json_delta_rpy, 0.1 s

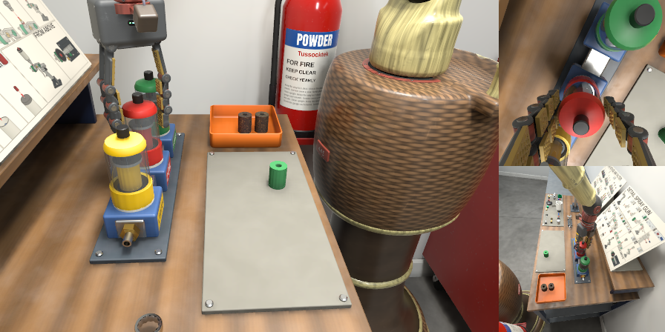R 591 109 986, 1 0 -100, -95 -31 -1, 60. Camera 580 672 1242, -25 -81 -53, -96 27 3

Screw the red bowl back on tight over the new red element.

{"arm": {"position": {"x": -0.1, "y": -0.3, "z": -0.2}, "rotation": {"roll": 0.0, "pitch": 0.0, "yaw": 11.9}}}
